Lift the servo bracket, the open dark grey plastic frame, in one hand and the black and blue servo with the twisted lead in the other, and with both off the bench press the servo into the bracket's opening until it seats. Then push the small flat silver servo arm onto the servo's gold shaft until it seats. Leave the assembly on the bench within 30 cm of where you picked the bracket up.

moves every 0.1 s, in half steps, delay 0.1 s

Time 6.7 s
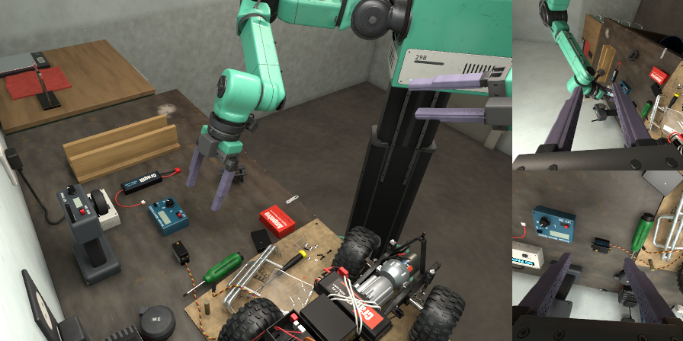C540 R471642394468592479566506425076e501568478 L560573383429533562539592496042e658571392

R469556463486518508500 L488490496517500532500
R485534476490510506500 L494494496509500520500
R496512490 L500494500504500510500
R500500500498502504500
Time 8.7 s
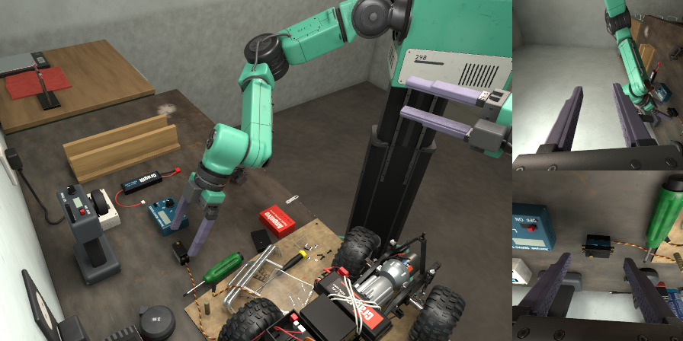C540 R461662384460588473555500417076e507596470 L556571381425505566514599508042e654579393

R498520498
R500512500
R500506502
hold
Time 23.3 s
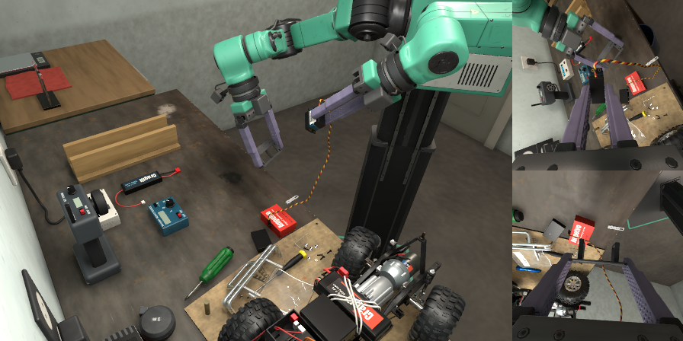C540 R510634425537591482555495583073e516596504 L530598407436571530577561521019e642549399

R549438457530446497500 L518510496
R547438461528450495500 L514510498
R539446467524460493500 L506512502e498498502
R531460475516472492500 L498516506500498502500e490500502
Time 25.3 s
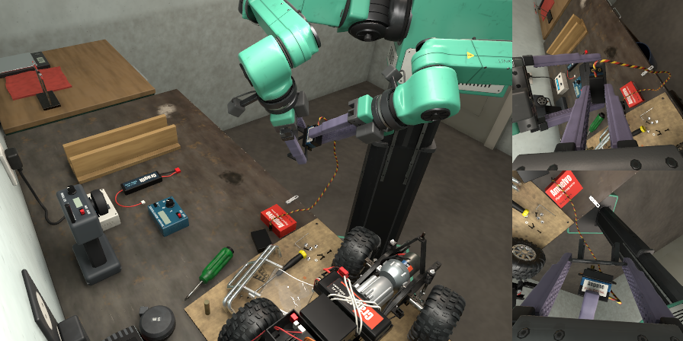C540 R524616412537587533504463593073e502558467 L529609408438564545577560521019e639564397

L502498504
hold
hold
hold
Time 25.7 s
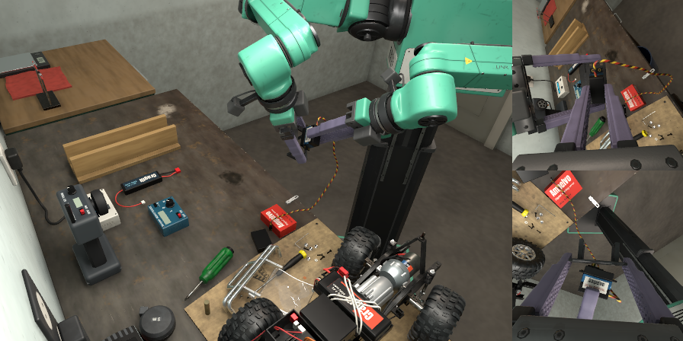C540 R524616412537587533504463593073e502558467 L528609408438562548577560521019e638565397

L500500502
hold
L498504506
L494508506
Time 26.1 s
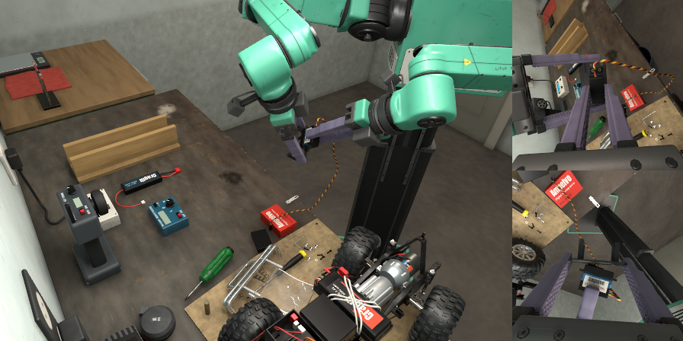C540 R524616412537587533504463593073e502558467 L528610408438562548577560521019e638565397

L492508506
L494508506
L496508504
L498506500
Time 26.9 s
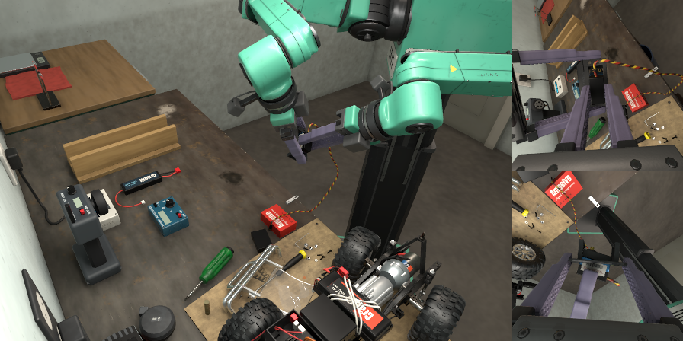C540 R524616412537587533504463593073e502558467 L525614409438563547577560521019e634567398

L500500506
hold
L504498502
hold
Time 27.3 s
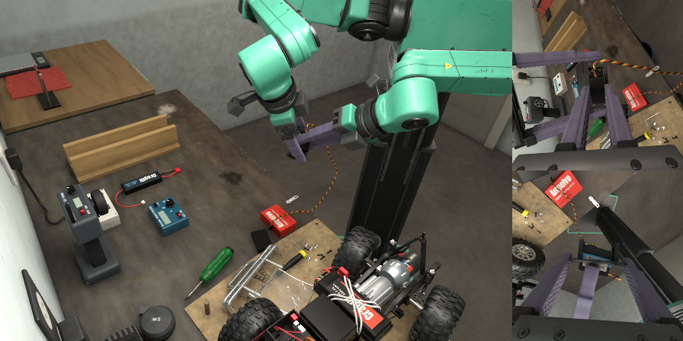C540 R524616412537587533504463593073e502558467 L524614410438564545577560521019e634566399

hold
L502500504498502498500
hold
L500500502
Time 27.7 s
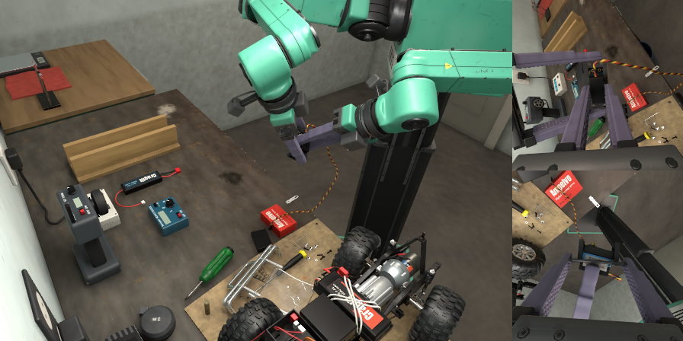C540 R524616412537587533504463593073e502558467 L524615410438565545578560520019e633566399

hold
hold
L504500502500500500510
L504500502500500500506
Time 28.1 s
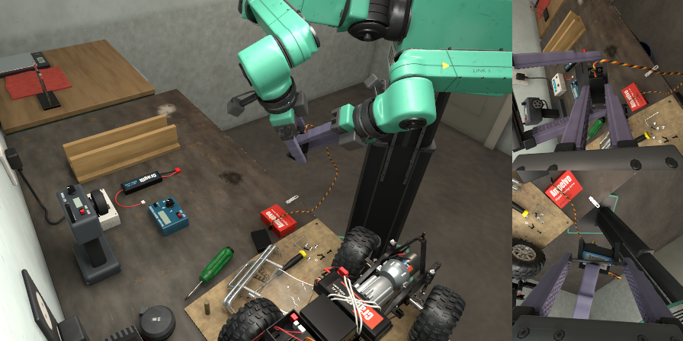C540 R524616412537587533504463593073e502558467 L523615410439565545578560520019e633566399

L502498504
L502498504
hold
L504496502
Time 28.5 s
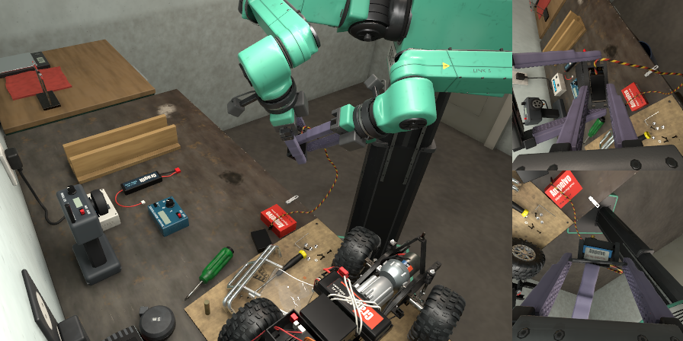C540 R524616412537587533504463593073e502558467 L523615410439565545578559520025e633566399

L506494500
L508494500
L508494500
hold
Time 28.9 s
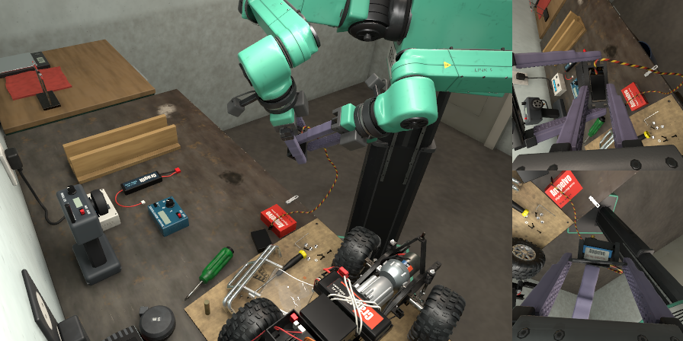C540 R524616412537587533504463593073e502558467 L524614410439565545578559520025e633566399

hold
hold
L504498504500500500475
hold
hold
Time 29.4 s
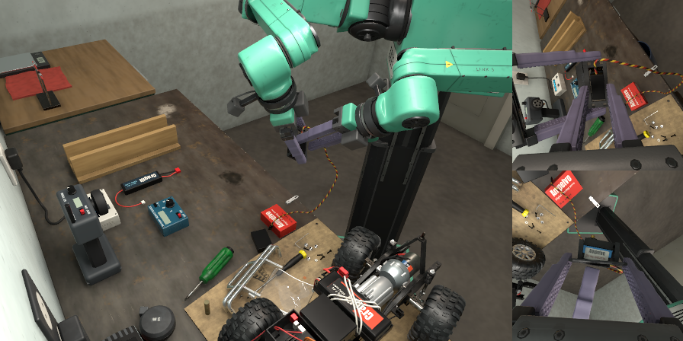C540 R524616412537587533504463593073e502558467 L524614410439565545578559520025e634566399

hold
L502496504496496500500
L502496508488490498500
L502496514484488498500e504452504
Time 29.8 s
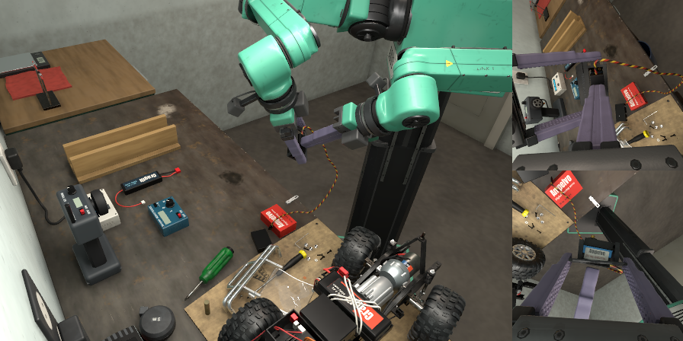C540 R524616412537587533504463593073e502558467 L524614410438566544578559520000e634565399

R504496504 L500500514484488498500
R504496502 L498504512490490498500
R506494500 L496506508
R508492498 L496508506
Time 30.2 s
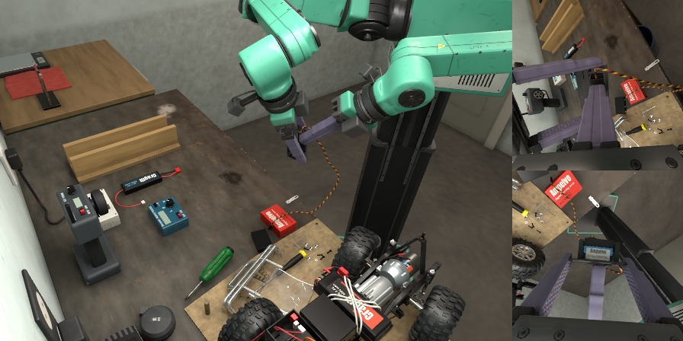C540 R524616412537587533504463593073e502558467 L524614412437571532577560520000e635556400

R512488496 L494512506
L492514510
R516484498 L490514512
L490514512
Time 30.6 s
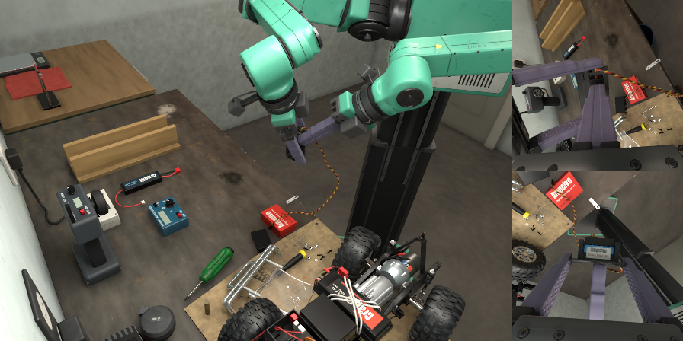C540 R523617412535587533504463593073e502558467 L523614412437571531577560521000e634556400

hold
R514486500 L496510508
R510492502 L508498502
R506496502 L516486498
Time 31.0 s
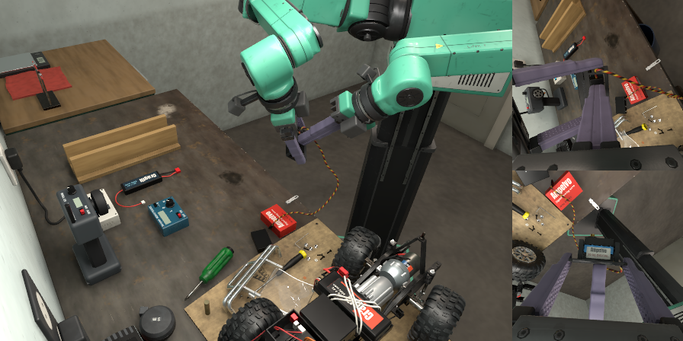C540 R523616412535588533504463593073e502558467 L523614412436571531577560521000e634556400

L522476493
R502498504 L522476493
L514488498
hold
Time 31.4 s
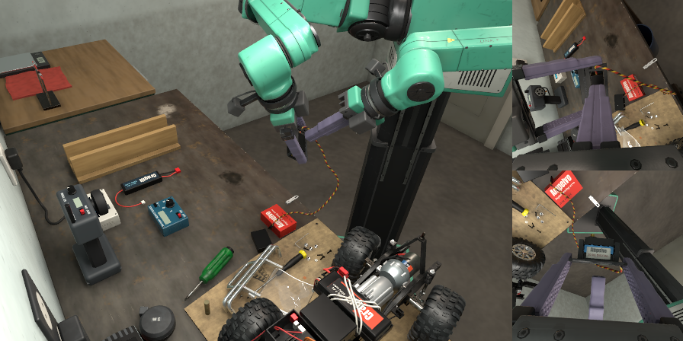C540 R524616412537587533504463593073e502558467 L527611411437571531577560521000e638554399

hold
hold
L514486498
L528472493
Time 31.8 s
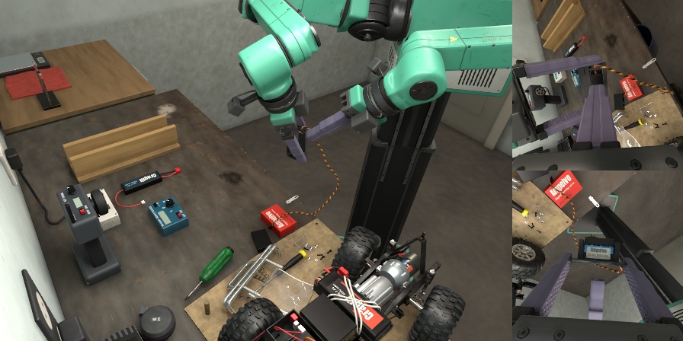C540 R524616412537587533504463593073e502558467 L527610411437571531577560521000e638554399

R504498502 L546452483
R504498502496500496500 L559442479504496502540e556472493
R500500502486498488500 L548456483516484502540e554478495
R494500504475498479500 L530480493530472503540
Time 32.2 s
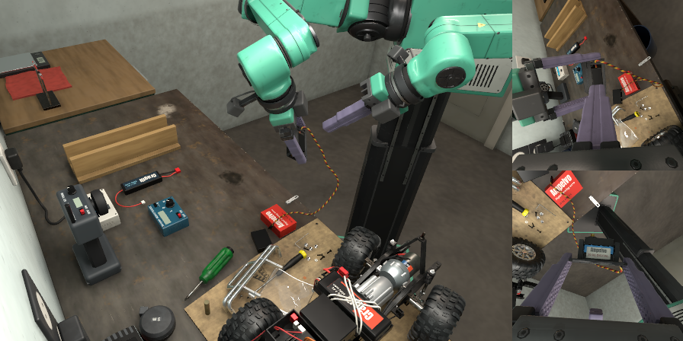C540 R524616412538587532503464593073e502559468 L535602407436570531576560523000e648549397

R488502506463498473500 L508506500544464505540
R486504506453498469500 L492524504554458507515
R486502506449500469500 L488530506560456508500
R486500504449500469500 L492530504562458506500
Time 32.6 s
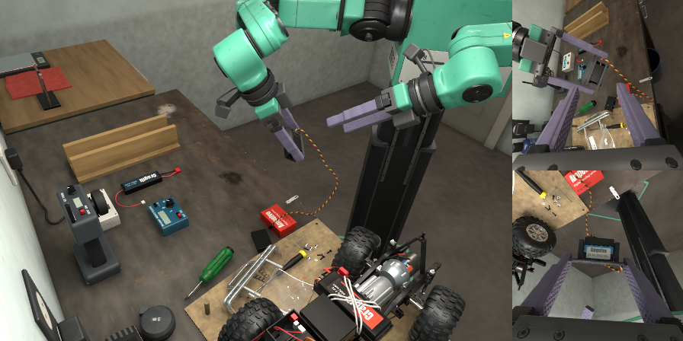C540 R522617413552584514498486599073e502572481 L538601406427560532566553553054e655550395

R488500502447500473500 L494532504564462506500
R486498502445502477500 L494532502566466508500
R484498504445504479500 L494530504566470510500
R484498506444506481500e541560533 L494530506568474508500
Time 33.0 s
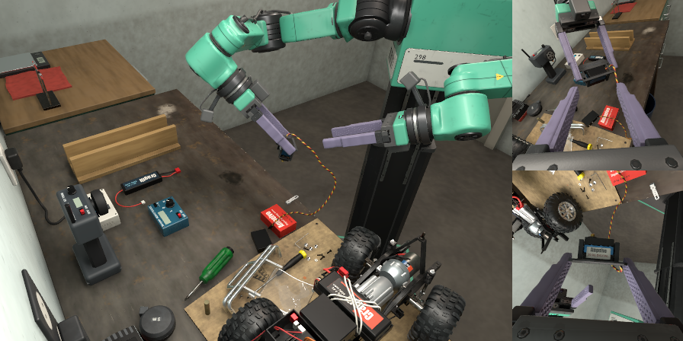C540 R517617413571567477500532595073e508590493 L535609406413538532539514591054e657561393

R482496506442508483500e543556527 L492530504570478508500e516622508
R482494506442510485500e544554519 L490528506570480508500e513628520
R484494506448512487500 L486526506564484508500e499612530
R486496506458510491500 L474522509552490507500e481594536
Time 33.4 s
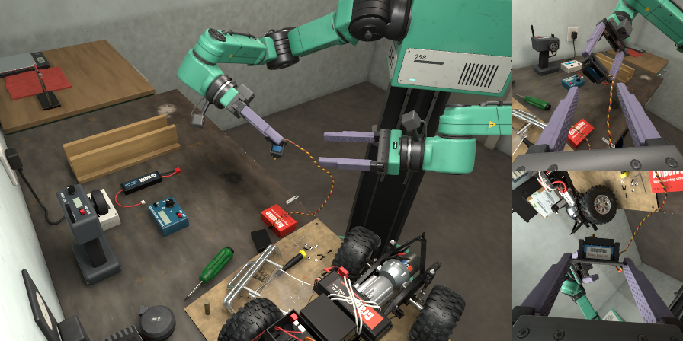C540 R513617414576544452511565576073e518603499 L533615407407519530524472593054e661586394

R490496504474506495500 L454516515532494505500e457564533
R496496502488502498500 L439508520516498502500e441532525
L450502519e448512515
L468500513e464502507
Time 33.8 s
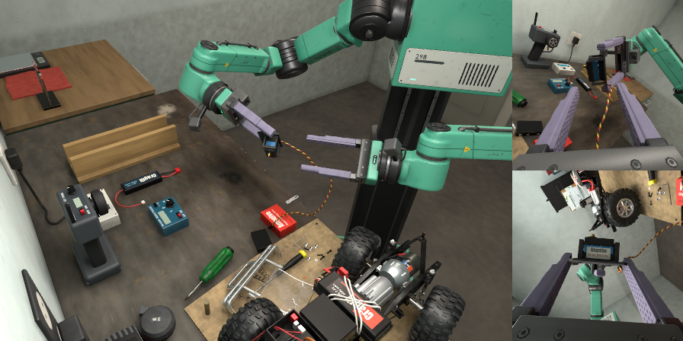C540 R510616414574524438519582555073e522608500 L523620410404505528520442579054e653600401

L486498508e482498504
Le492498502
hold
R504500502498502500500
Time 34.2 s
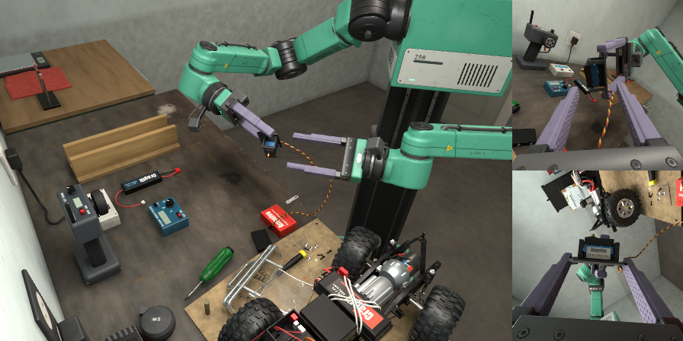C540 R510617414574524438519582555073e523609500 L518620411404505528520442579054e648601402

hold
R502498502500500500500
L500498502
L490500506
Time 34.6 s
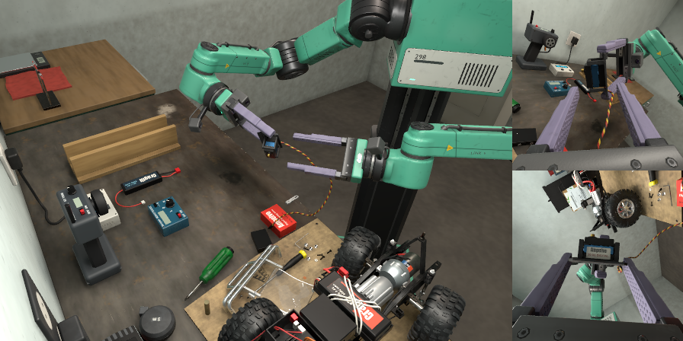C540 R510617414574524437520582554073e523609500 L518620411404505528520443579054e648600402

L478502509
L466500513
L460500515
L464500513
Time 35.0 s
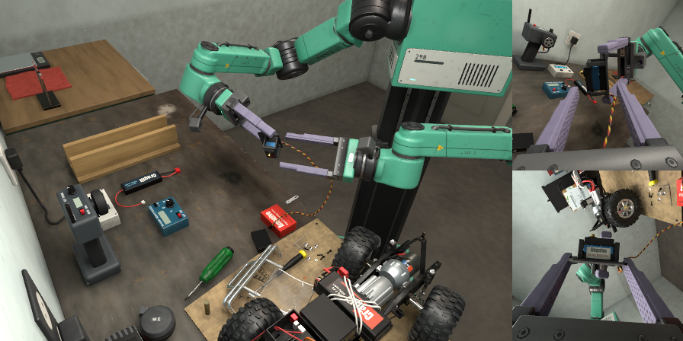C540 R510617414574524437520582554073e523609500 L513621413404505528521443579054e643601404

L476498509
L490498506
hold
hold
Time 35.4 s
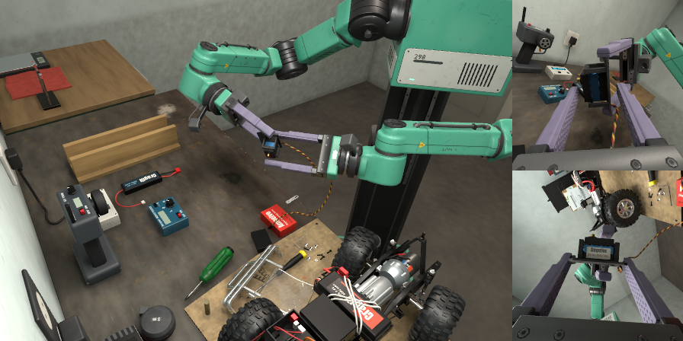C540 R510617414574524437520582554073e523609500 L506621415404505528521443579054e636601407

L504498502500500500460
L504498502500500500460
L502498502500500500460
L502498502500500502460
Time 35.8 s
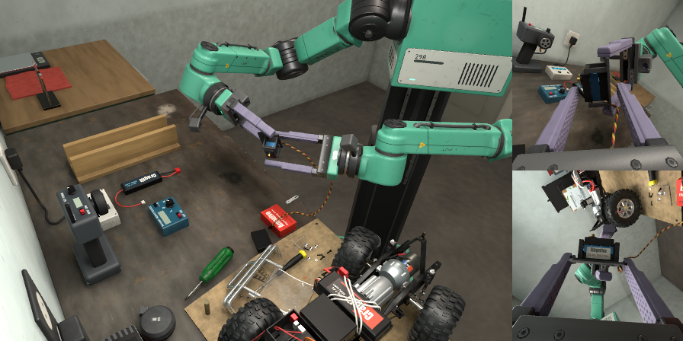C540 R510617414574524437520582554073e523609500 L507621414404505528520442579054e636601407

L504496502500500502490
L504496502498500500490
L504498502500500500490
hold
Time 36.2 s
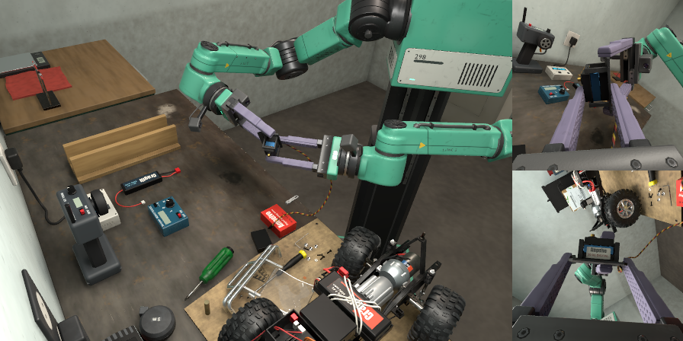C540 R510617414574524437520582554073e523609500 L507621414404505528520443579034e636601407

hold
hold
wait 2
R502496502500500500510
hold
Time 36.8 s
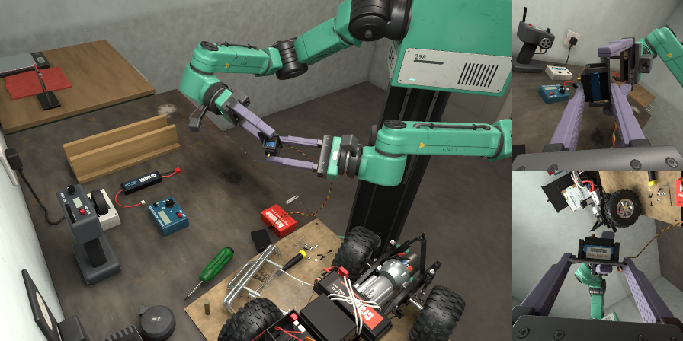C540 R510617414574524437520582554073e523609500 L507621414404505528520442579034e636601407

hold
hold
R500498504
R496496508
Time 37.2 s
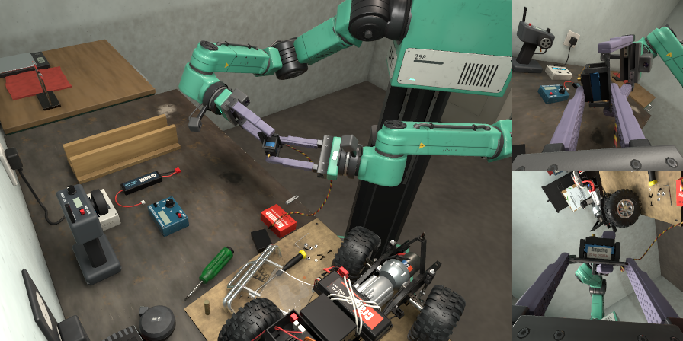C540 R510617414574524437520582554080e523609500 L507621414404505528520442579034e636602407

R486492518 L504496502498500500500
R475490527 L504496500496500502500
R477498537502498506460 L512496494484498506500
R489512546508496516460e497484520 L524496487466494509500
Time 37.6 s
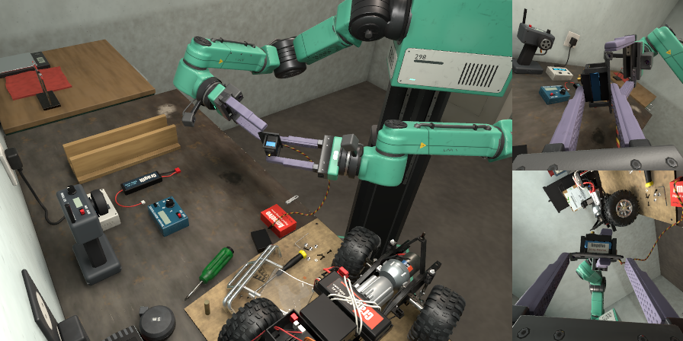C540 R506616419574524437519582554080e522608500 L507621414404505528521445581034e637601407

R509532554513494526460e507474542 L537494477448490513500
R530552561519492536479e525480553 L547492469432488514500
R542566563523488545500e539490553 L553490467424486514500
R546570565525486547500e545492551 L553492467422486512500
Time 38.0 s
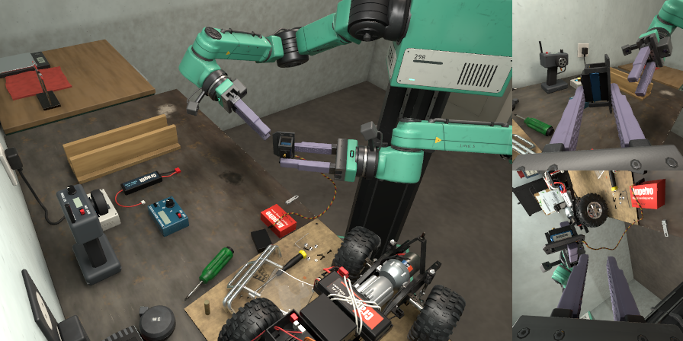C540 R507623429570543443503578562026e525604508 L513621409402506519518479596034e645600402

R543572559525484545500e547498541 L551494467420486510500
R537572547527484545500e541498531 L549494465420486506500
R531572523527484545500 L549494463420486502500
R524570495529482543500 L551494463420488500500
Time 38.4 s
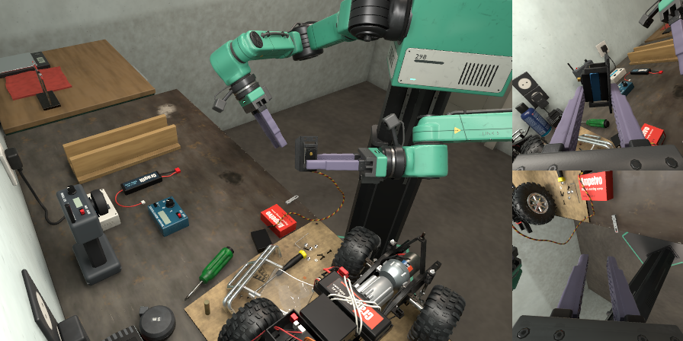C540 R517641442552578464467557575026e535603517 L526619400400506503506546588034e652585395

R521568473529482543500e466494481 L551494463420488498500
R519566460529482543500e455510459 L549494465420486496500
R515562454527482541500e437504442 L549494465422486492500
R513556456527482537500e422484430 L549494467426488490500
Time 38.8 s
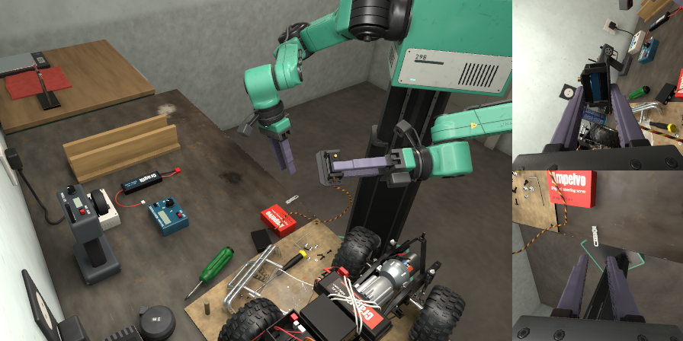C540 R521655436531594487445529578026e529603514 L536618393401506491500585552034e655571392

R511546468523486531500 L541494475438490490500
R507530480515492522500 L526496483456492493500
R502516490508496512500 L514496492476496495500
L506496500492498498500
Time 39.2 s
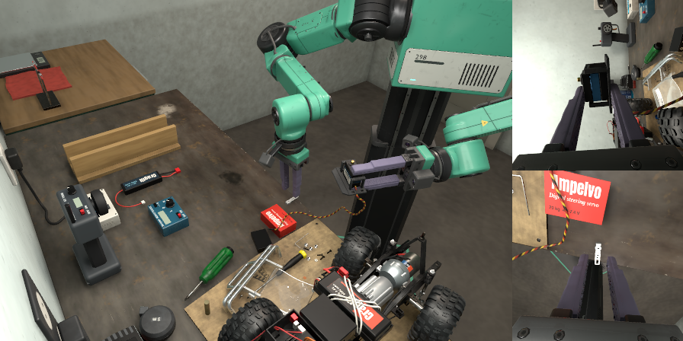C540 R523666428508599507432501574026e515598500 L545618386402506480505600507034e656562393

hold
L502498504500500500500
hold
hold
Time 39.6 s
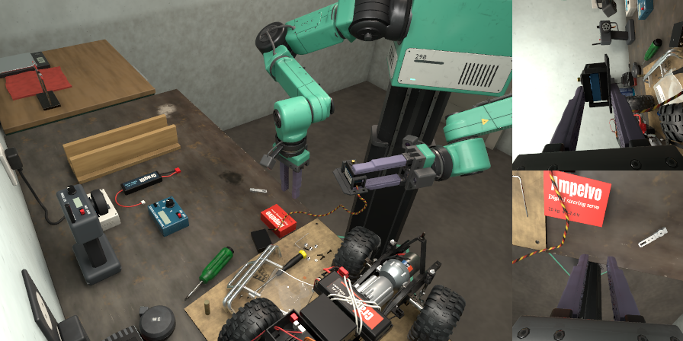C540 R523666428508599507432500573026e514598498 L545617387402507479506600505034e656561393

R490498508500512502500
R476498515500528504500
R453498527498550506500
R433496534498568508500
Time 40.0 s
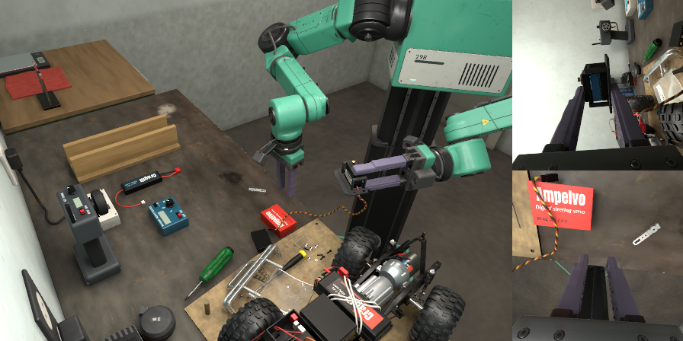C540 R519666430507600505444499583026e516599500 L545618386402507479506600505034e656561393

R425496538498576510500
R427498536498576510500
R445498529498558506500
R466498519500536504500
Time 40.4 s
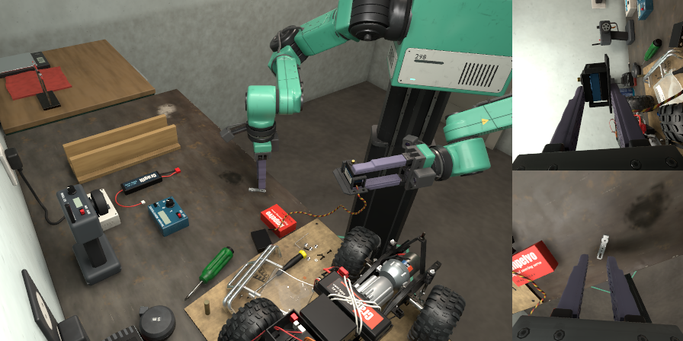C540 R503666438503600500496500600026e524603508 L545617387402507479506600505034e656561393

R484498510500518502500
R496498504500506502500
hold
hold
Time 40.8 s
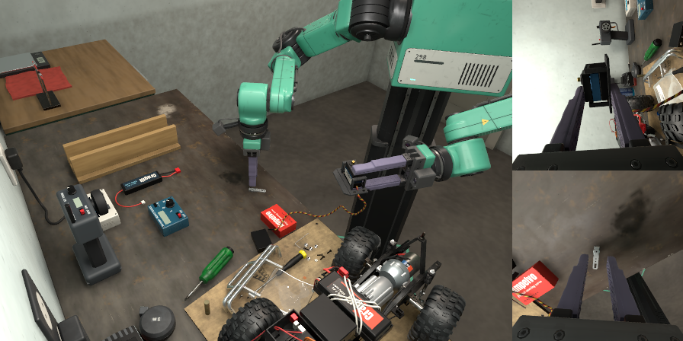C540 R499666439502600500508500600026e526604509 L545618386402507479506600505034e656561393

R502508500
R500518498
R500526498
R500532500500498500500
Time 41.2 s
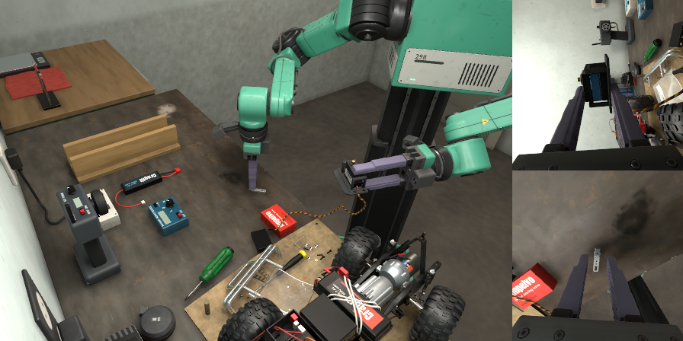C540 R499668439502600500507500600026e526605508 L545617387402507479506600505034e656561393

R500526500
R502514502
R502506502
R502500502
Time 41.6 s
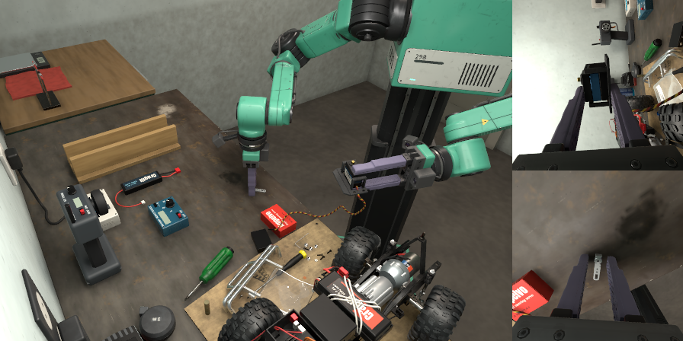C540 R499674439502600500507500600026e525605507 L545617386402507479506600505034e656561393

hold
hold
R502498502500500500474
hold
hold
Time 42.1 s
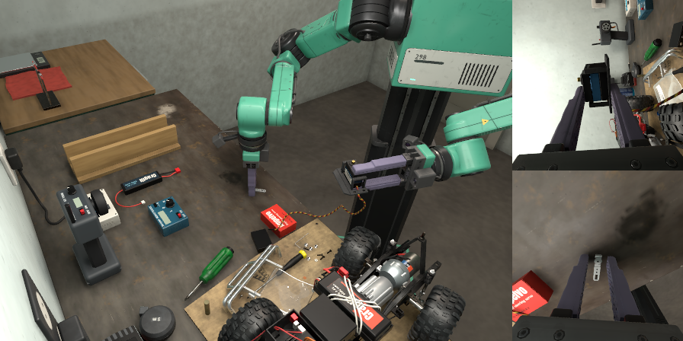C540 R499674439502600500507500600024e525605507 L545617386402507479506600505034e656561393

hold
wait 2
R504484500 L492512514500502500500
R504464500500494500500 L479528525500504500500
R506438498502478500500 L463550541498506498500
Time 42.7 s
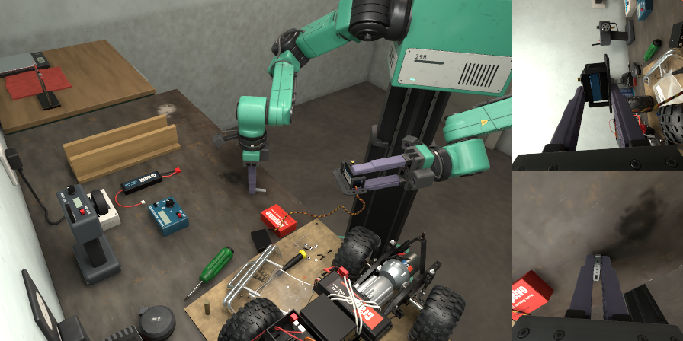C540 R499672438502600500507500600010e525605507 L544619388402507480506600505034e655562393

R510414492502460498500 L449566555498508498500
R516400488502444496500 L442576563498510498500
R518396486504432494500 L442578565498510496500e447582525
R524406483504426494500 L444576565498510496500e465594531
